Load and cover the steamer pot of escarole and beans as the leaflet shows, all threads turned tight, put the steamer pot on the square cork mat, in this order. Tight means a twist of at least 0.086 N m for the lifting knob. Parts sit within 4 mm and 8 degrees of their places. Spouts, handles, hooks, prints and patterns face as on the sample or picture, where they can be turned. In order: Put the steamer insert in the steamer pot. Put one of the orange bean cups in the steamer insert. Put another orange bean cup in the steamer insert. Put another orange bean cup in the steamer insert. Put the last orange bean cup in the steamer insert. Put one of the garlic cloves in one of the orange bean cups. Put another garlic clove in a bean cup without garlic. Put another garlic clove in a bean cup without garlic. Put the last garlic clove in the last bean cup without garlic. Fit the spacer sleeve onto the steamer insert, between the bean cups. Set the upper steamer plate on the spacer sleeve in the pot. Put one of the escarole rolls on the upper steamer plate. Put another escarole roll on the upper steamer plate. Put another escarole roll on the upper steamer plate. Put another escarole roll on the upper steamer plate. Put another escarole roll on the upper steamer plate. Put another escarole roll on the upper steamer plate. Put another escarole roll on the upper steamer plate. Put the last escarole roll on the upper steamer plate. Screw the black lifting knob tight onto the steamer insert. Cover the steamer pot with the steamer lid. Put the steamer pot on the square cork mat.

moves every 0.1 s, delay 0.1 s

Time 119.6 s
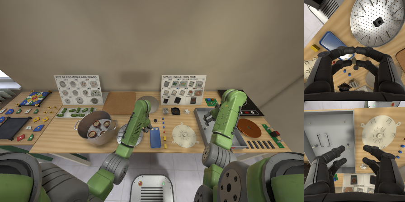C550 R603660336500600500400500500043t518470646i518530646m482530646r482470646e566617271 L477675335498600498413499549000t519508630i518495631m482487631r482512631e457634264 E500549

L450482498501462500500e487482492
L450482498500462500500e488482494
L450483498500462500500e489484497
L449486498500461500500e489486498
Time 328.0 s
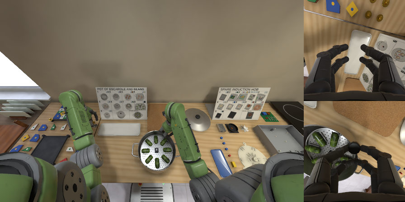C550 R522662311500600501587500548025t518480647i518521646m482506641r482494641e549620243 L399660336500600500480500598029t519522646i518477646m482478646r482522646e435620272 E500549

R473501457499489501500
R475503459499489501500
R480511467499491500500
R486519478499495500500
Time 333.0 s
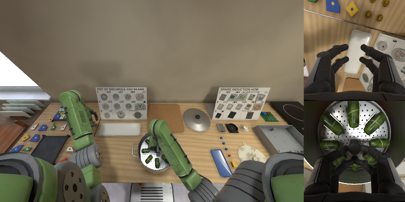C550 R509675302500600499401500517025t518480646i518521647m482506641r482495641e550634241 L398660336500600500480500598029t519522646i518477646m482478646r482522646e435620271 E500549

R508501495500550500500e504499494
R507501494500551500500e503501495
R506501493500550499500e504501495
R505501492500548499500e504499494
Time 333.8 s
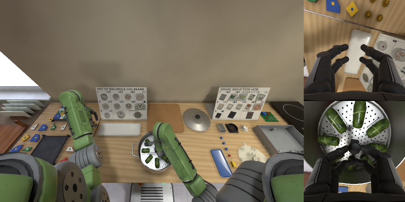C550 R512675298500600500487500599025t518480646i518521647m482506641r482495641e553635237 L399660336500600500480500598029t519522646i518477646m482478646r482522646e435619272 E500549

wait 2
Rt500514495i500479492m500492497r500507497
Rt500505499i500492498m500497499r500503499
Rt500499500i500501500m500501500r500499500
Rt500499500i500501500r500499500
Rt500498500i500502500m500502500r500498500
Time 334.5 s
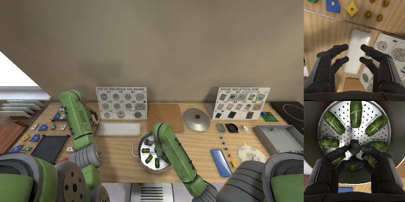C550 R512675298500600500488500599029t518478647i518523647m482507642r482493642e553636237 L399660336500600500480500598029t519522646i518477646m482478646r482522646e435619271 E500549

Rt500498500i500502500m500502500r500498500
Rt500494499i500505499m500508501r500492501
Rt500494500m500514503r500486503
Rt500497500i500502500m500515504r500485504
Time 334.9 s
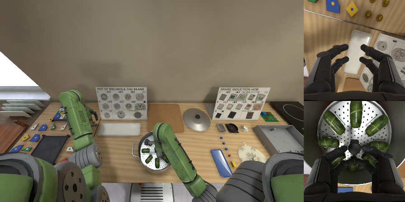C550 R512675298500600500488500599039t518472646i518528646m482517643r482484644e553636237 L399660336500600500480500598029t519522646i518477646m482478646r482522646e435619271 E500549

Rm500512503r500488503
R500500499500499500500i500499500m500507502r500492502
R500500501500493500500m500504501
R500499502500483500500
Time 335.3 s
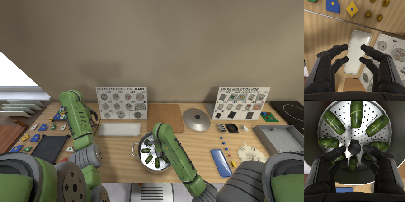C550 R512675298500600500481500598038t518473647i518527647m482526646r482474646e553636237 L399660336500600500480500598029t519522646i518477646m482478646r482522646e435619271 E500549

R499499503500469500500 Le499504502
R498500505500457500500
R496500505500450500500
R495499505500447500500
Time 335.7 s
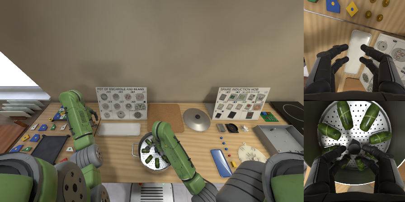C550 R511675300500600499431501573038t518473647i518527646m482526646r482474646e552633239 L399661336500600500480500598029t519522646i518477646m482478646r482522646e435620272 E500549

R494499504500445501500
R493499502500445501500e498490503
R493499500501445500500
R493500498501445500500
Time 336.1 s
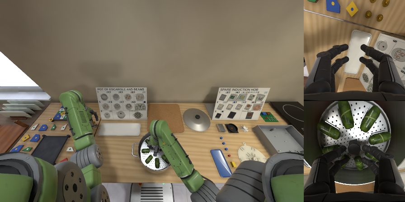C550 R507676302501600500401501488038t518473647i518527646m482526646r482474646e551630240 L399662336500600500480500598029t519522646i518477646m482478646r482522646e435621271 E500549

R493500496500445500500
R493499495500445501500
R494499494500445501500
R495499493500445500500
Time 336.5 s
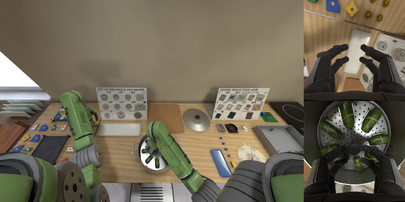C550 R504676300500600500434500425038t518473647i518527646m482526646r482474646e551626240 L399662336500600500480500598029t519522646i518477646m482478646r482522646e435621271 E500549

R497499492500445500500
R499499491500445500500e504498496
R501500491500445500500e504502495
R502500491500445500500e505501495
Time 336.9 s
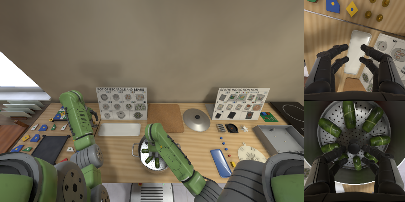C550 R504675296500600500522500402038t518473647i518527646m482526646r482474646e553624239 L399661336500600500480500598029t519522646i518477646m482478646r482522646e435621271 E500549

R503499491500446501500e505500494
R505499492500445501500e506500494
R507499493500444500500e505500494
R508500494500444500500e504502494
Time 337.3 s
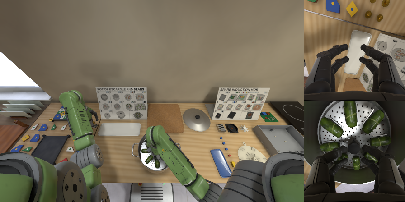C550 R505675294500600500581500442038t518473647i518527646m482526646r482474646e555624236 L399661336500600500480500598029t519522646i518477646m482478646r482522646e435621272 E500549

R509500496500445500500e504503495
R509499498500446500500
R508499499500448500500
R508500500500452500500t500503500i500497500m500498500r500502500
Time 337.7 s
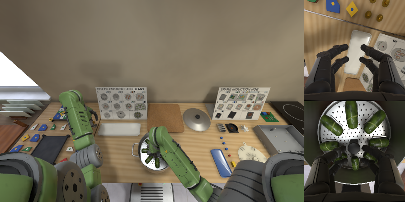C550 R509674293500600500598500519038t518473647i518527646m482526646r482474646e557622234 L399660336500600500480500598029t519522646i518477646m482478646r482522646e434620272 E500549

R506500501500464500500t500505500i500495500m500496500r500504500
R504500501500476500500t500505500
R502500500500488500500t500505500i500495500m500496500r500504500
Rt500501500i500495500m500496500r500504500
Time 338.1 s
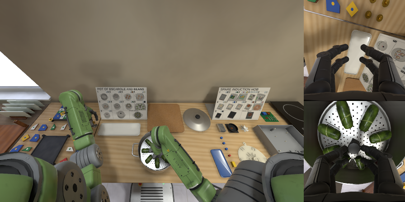C550 R510675294500600499583500555029t518477647i518523647m482522646r482478646e557620233 L399660336500600500480500598029t519522646i518477646m482478646r482522646e435620272 E500549

Ri500501500m500496500r500504500
R501501499500501500500t500507498i500491497m500492498r500508498
R500501498500507500500t500515495i500481493m500484494r500516494
R498501497501516500500t500520492i500473489m500477490r500523490
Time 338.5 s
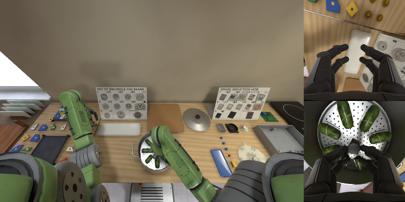C550 R510675294500600499586500552027t518478647i518521646m482515644r482486645e557621233 L399660336500600500480500598029t519522646i518477646m482478646r482522646e434620272 E500549

R496500497501528500500m500482491r500518491
R495500497500538500500t500520493i500472489m500489495r500512495
R494500498500545500500t500519493i500473489m500491496r500509496
R494500499500548500500i500474490m500492497r500508497
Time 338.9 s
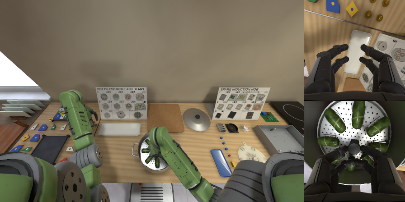C550 R508675293500600500600500501025t518479646i518521646m482506641r482495641e556624234 L399660336500600500480500598029t519522646i518477646m482478646r482522646e435620272 E500549

R494500501500549500500t500517493i500476490m500493497r500507497
R494499502500549500500t500516494i500478492m500495498r500505498
R495499503500549500500t500515495i500480493m500497499r500503499
R496500504500550500500t500514496i500482494m500498500r500502500
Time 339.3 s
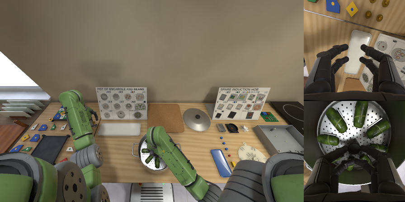C550 R505675294500600500575499433026t518479647i518521646m482506641r482494642e554629237 L399660336500600500480500598029t519522646i518477646m482478646r482522646e435620272 E500549

R497500505500549500500t500513496m500499500r500501500
R498500505500549500500t500512496i500484495m500500501r500500499
R499500506501549500500t500511496i500486496m500502500r500498500
R500500506500549500500t501509497i500489497m500504501r500496501
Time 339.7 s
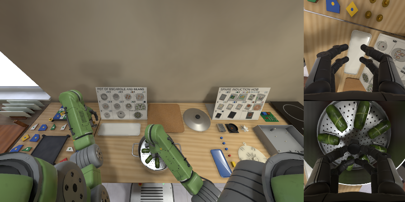C550 R503675297500600500510500400026t518479647i518521646m482507643r482493642e552633240 L399660336500600500480500598029t519522646i518477646m482478646r482522646e435620271 E500549

R502500506500549500500i500490497m500504501r500496502
R504500506500550500500i500489497e497503504
R505500505500550500500t500512496i500486495m500498499r500502499e499499502
R506500504500549500500i500484495m500496498r500505498e499498501
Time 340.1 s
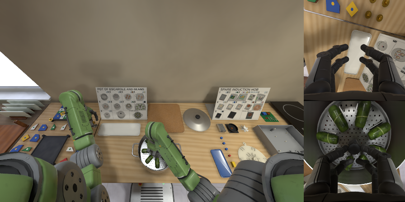C550 R505676300500600499432500426026t519479647i518521646m482510643r482490643e550635242 L399661336500600500480500598029t519522646i518477646m482478646r482522646e435621271 E500549

R507500503500549500500t500513496e500500500
R508500502501549500500i500484495m500497499e501500499
R508500501501549500500t500512496m500499500r500501500e501501498
R508500500500549500500t500511496i500485495m500500501r500499500e501500498
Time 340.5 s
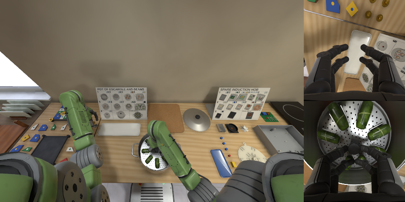C550 R507675302500600500402500482026t518479647i518521646m482508642r482493642e550635241 L399661336500600500480500598029t519522646i518477646m482478646r482522646e435621271 E500549

R509500498500550500500t500510497i500487496m500502501r500498501e502500497
R508500497500550500500t500509497i500488497m500503501r500497501e503500496
R508500495500549500500t500508497i500489497m500503501r500497501e503500495
R507499494500549500500m500503501r500497501e504500495
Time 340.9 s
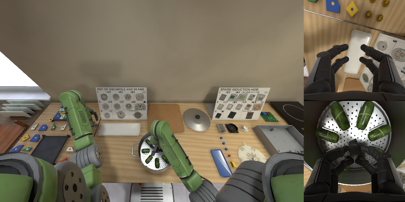C550 R511675301500600500421500562027t518480647i518522647m482510643r482490643e551635240 L399661336500600500480500598029t519522646i518477646m482478646r482522646e435620271 E500549

R506500493500549500500e504500495
R505500493500549499500t500509497i500485495m500498499r500501499e504499495
R503499492500546499500t500511496i500482494m500495498r500504498
R502499493500542500500t500512496i500481494m500494498r500506498
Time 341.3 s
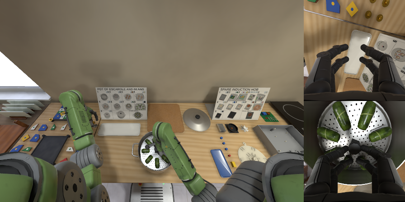C550 R512675298500600500473500596026t518480647i518522647m482510643r482491643e553635237 L399661336500600500480500598029t519522646i518477646m482478646r482522646e435621271 E500549

R501500494500533500500t501513496i500480493m500495498
R501500496500521500500t501512496i500481493
R501499497500510500500t500511496i499483494m500499500r500501500
R501499498500503500500t500509497i499486496m500502501r500498501
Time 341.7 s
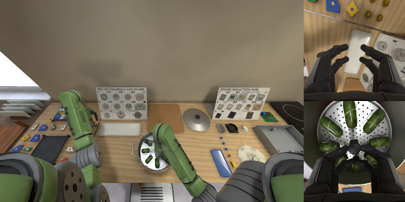C550 R512676297500600500508500600026t519480647i518522647m482507642r482493642e553637237 L399661336500600500480500598029t519522646i518477646m482478646r482522646e435621271 E500549

Rt500508497i500488496m500504501r500496501
R501500499t500507498i500489497m500505502r500495502
Rt500505499i500492498m500503501r500497501
Rt500502500i500497500m500499500r500501500
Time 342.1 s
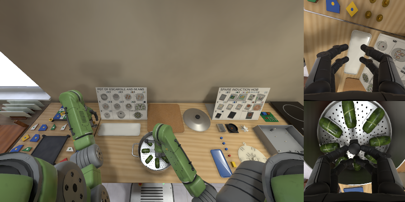C550 R512675297500600500508500600028t518479647i518522647m482511644r482490644e553637237 L399661336500600500480500598029t519522646i518477646m482478646r482522646e435621272 E500549

Rt500499500i500501500m500497499r500503499
Ri500501500m500498499r500502499
Rt500498499i500502499m500501499r500499499
Rt500498500i500502500m500503500r500497500
Rt500495500i500505500m500509501r500491501
Ri500505500m500513503r500487503
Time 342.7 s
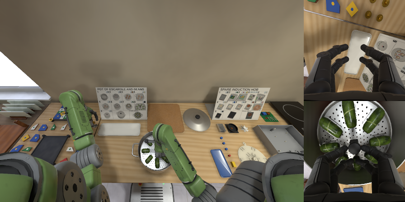C550 R512676297500600500508500600034t518476647i518525647m482512643r482488643e553637237 L399661336500600500480500598029t519522646i518477646m482478646r482522646e435621272 E500549

Rt500497500i500502500m500513503r500487503
Rm500510503r500490503
R500499499500499500500r500494501
R500499500500493500500m500503501
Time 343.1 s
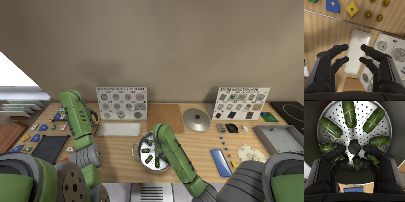C550 R512676297500600500508500600039t518473647i518528647m482524646r482476646e553637237 L399661336500600500480500598029t519522646i518477646m482478646r482522646e435621272 E500549

R501500502500484500500r500498500
R500500504500471501500m500501500
R499499505500460501500
R498499505501453500500m500501500
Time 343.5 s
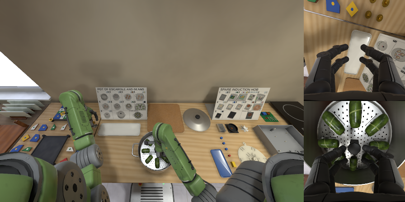C550 R512676298500600499475501597039t518473647i518527647m482526647r482474646e553636238 L399661336500600500480500598029t519522646i518477646m482478646r482522646e435621272 E500549

R497499505501449500500
R495500505500448500500e497488504 Le500501500
R494500504500447500500
R493499502500447500500
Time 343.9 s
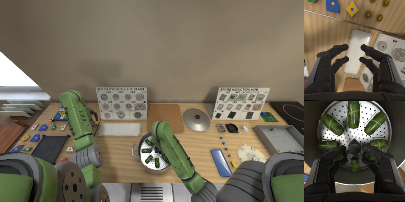C550 R510677301500600500410500544039t518473647i518527647m482527647r482474646e552632240 L398662336500600500480500598029t519522646i518477646m482478646r482522646e434622272 E500549

R493500500500447500500
R493499499500448501500
R493499498500448501500
R494499496500447500500
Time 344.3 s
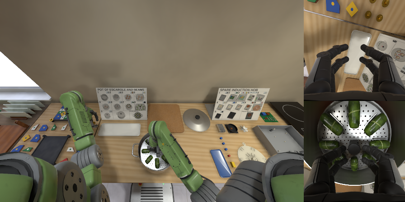C550 R507677302500600500403500476039t518473647i518527647m482527647r482474646e551629241 L399662336500600500480500598029t519522646i518477646m482478646r482522646e435622271 E500549

R494499494500447500500
R495499493500447501500
R496500493500447501500
R498500492500447500500
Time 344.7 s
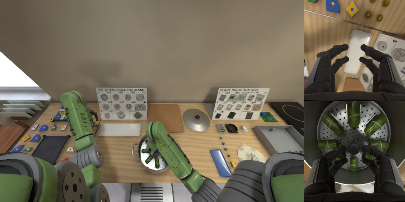C550 R504677299500600499459499409039t518473647i518527647m482527647r482474646e552626240 L399662336500600500480500598029t519522646i518477646m482478646r482522646e435622272 E500549

R499499491501447500500e504499496
R501499491500448501500e505502495
R503499491500448500500e505501495
R504499492500447500500e505501494
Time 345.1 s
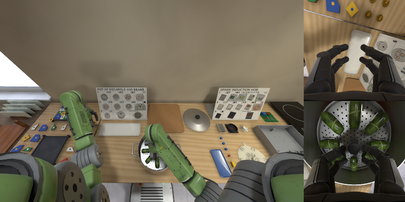C550 R503676296500600500527500404039t518473647i518527647m482527647r482474646e553625238 L399661336500600500480500598029t519522646i518477646m482478646r482522646e435621272 E500549

R506500492500447500500e505500494
R507500493500447500500e505500494
R507499495500447500500e504501495
R508500496500447500500e503503495
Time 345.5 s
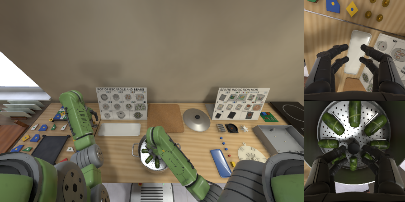C550 R506675293500600500592500462039t518473647i518527647m482527647r482474646e556625236 L399661336500600500480500598029t519522646i518477646m482478646r482522646e434621272 E500549

R508499498500448501500e502505496 Le500500500
R509500499500450500500e501503496
R508499500500455500500t500504500i500496500m500497500r500502501e501501498 Le500499500
R505499501500466500500t500506500i500494500m500495500r500504501
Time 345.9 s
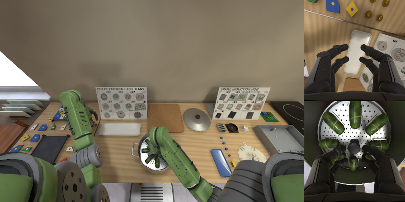C550 R509675293500600500596500526039t518473647i518527647m482527647r482474646e557625234 L399660336500600500480500598029t519522646i518477646m482478646r482522646e434620272 E500549

R504500501500478500500m500495500r500505500
R502501500500489500500t500506500i500494500m500495500r500506500
Rt500504499i500495499m500496499r500505499
Rt500511496i500485494m500487495r500514495
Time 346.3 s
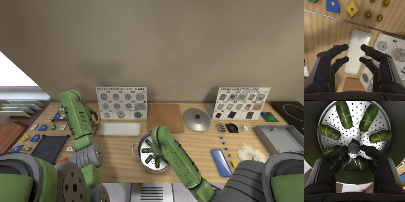C550 R510675294500600500585500553028t519478647i518523647m482521647r482480647e557624233 L399660336500600500480500598029t519522646i518477646m482478646r482522646e435620272 E500549

R501501498500501500500t500517493i500475490m500479491r500521491
R500501498500507500500t500519492i500473488m500478490r500522490
R499500498500516500500t500520492i500472488m500484493r500516493
R497500497500528500500t500519493i500473489m500491497r500509497
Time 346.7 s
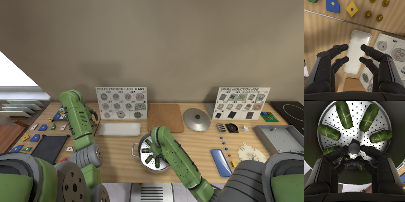C550 R510675293500600500591500543025t519479646i518521646m482506640r482495641e557625234 L399660336500600500480500598029t519522646i518477646m482478646r482522646e435620272 E500549

R495500497500538500500t500518494i500475491m500493498r500507498
R494500498500544500500t500516494i500477491m500494498r500505498
R494500499500548500500t500514495i500479493m500497499r500503499
R494501501500549500500t500512496i500483494m500499500r500500499
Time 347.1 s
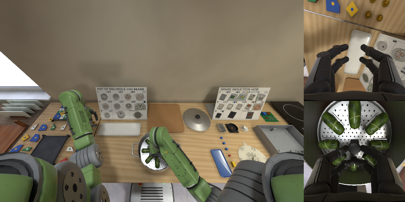C550 R507675293500600500599500489026t519479647i518521647m482506642r482494642e556629236 L399660336500600500480500598029t519522646i518477646m482478646r482522646e435620272 E500549

R494501502500549500500t500510497i500485495m500502501r500498501
R495500503500550500500t500509497i500487496m500503501r500497501
R496500504500550500500i500488496m500504501r500497501
R497500505499549500500t500509497i500489497r500497501
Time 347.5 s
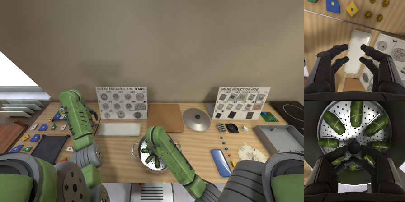C550 R504675294500600500566500424026t519479647i518521647m482508643r482492643e553633239 L399660336500600500480500598029t519522646i518477646m482478646r482522646e435620272 E500549

R498500506499549500500i500488497r500498501e494503507
R500500506500549500500t500512496i500484495m500497499r500503499
R501500506500549500500t500514496i500482494m500494498r500506498e496501504
R502501506500549500500t500514495i500481493e497499503
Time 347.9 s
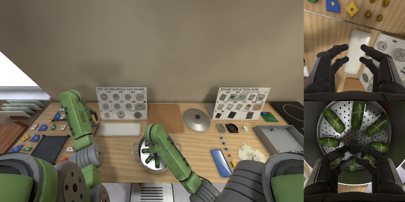C550 R503675298500600500488500401026t518479647i518521647m482508642r482492643e551635241 L399661336500600500480500598029t519522646i518477646m482478646r482522646e435621271 E500549

R504501506500550500500i500483494m500497499r500503499e497499503
R505500505500550500500t500511496i500485495m500501500r500499500e498501502
R506500504500549500500t500510497i500487496m500503501r500497501e499501501
R507500503500549500500t500509498i500489497m500504502r500496502e500501500
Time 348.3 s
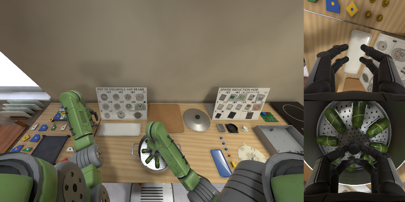C550 R505676300500600500430500429026t518479647i518521647m482508642r482493642e550635242 L399661336500600500480500598029t519522646i518477646m482478646r482522646e435621271 E500549

R508500502500549500500r500497501e501500499
R508500501500549500500t500509497i500488496e502500498
R508500499501549500500i500489496r500498500e502500497
R509500498500550500500t500507498i500491498m500503501r500497501e503500496
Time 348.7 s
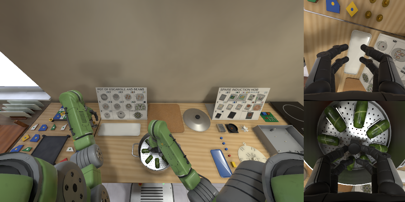C550 R507676302500600500400500494027t518479647i518521647m482511644r482490644e550635241 L399661336500600500480500598029t519522646i518477646m482478646r482522646e435621271 E500549

R508501497500550500500i500492498m500504501r500497501e503501496
R507500495500549499500t501508498i500488497m500500499r500501500e503501495
R507500494500549499500t501509497i500486496m500497499r500503499e504500494
R506500493500549500500t500510497i500484495m500495498r500504498e504500494
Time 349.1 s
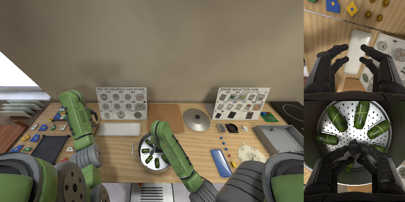C550 R511676301500600500423500564027t518479647i518522647m482513644r482488644e552635239 L399661336500600500480500598029t519522646i518477646m482478646r482522646e435621271 E500549

R504500493500548500500t500509497i500485495m500497499e504501494
R503500492500546500500t500508497i500487496m500499500r500501500e503504495 Le500499500
R502500493500543500500m500502501r500498501
R501500494500533500500t500507498i500488497
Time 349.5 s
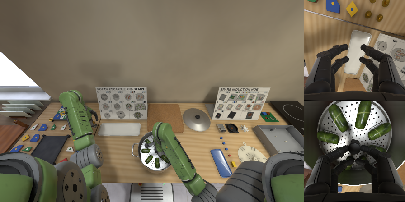C550 R512675298500600499492501600027t518479647i518522647m482510643r482491643e553636237 L399660336500600500480500598029t519522646i518477646m482478646r482522646e435620271 E500549

R501500496500521500500m500502501
R501500498500510500500i500487496m500501500
hold
hold
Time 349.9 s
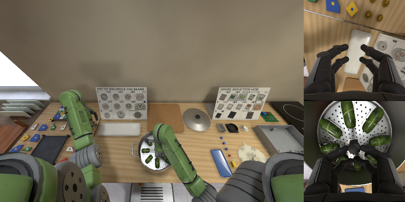C550 R512675297500600499511501599027t518479647i518522647m482511644r482489644e554637237 L399660336500600500480500598029t519522646i518477646m482478646r482522646e435620272 E500549

Rt500506498i500491497
Rt500502499i500497499
Rt500499500i500501500
Rt500499500i500501500m500502500r500498500
Rt500498500i500502500m500503500r500497500
Rt500498500i500502500m500504500r500496500
Rt500495500i500505500m500508501r500491501
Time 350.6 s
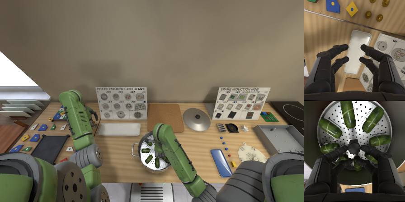C550 R512675297500600499511501599033t518476647i518525647m482514644r482486644e553637237 L399660336500600500480500598029t519522646i518477646m482478646r482522646e435620271 E500549

Rm500511502r500489502
Ri500502499m500510502r500490502
Rt500500499m500507502r500493502
R500500499501499500500m500504501r500496501
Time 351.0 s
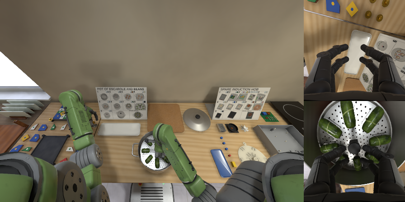C550 R512675297500600500511500599038t518473647i518527646m482525646r482475646e553637237 L399660336500600500480500598029t519522646i518477646m482478646r482522646e435620271 E500549

R500500500501493500500r500497501
R501499501500484500500
R501499504500471500500m500501500
R500500505500460500500
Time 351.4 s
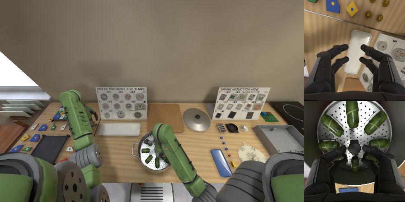C550 R512675298500600500478500598038t518473646i518527646m482526646r482473647e553637237 L399660336500600500480500598029t519522646i518477646m482478646r482522646e435620272 E500549

R498499506500453500500
R496499506500449500500
R495500505500447500500e498489504
R494500504500447500500
